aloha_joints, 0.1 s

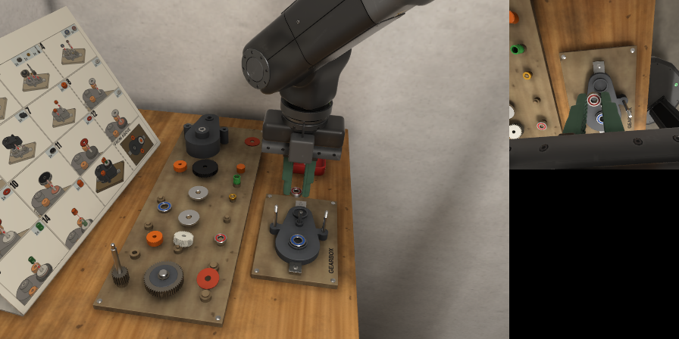R joints -10 37 96 0 46 52, 511 11 70, 0 0 -100, -67 -74 0, 18. Torso joints 495. Camera 128 360 498, 65 -45 -61, -56 -83 2
[-0.168, 0.647, 1.683, 0.007, 0.811, 0.901, 0.16, 0.495]

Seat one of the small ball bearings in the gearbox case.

[-0.154, 0.679, 1.713, 0.002, 0.753, 0.890, 0.09, 0.495]
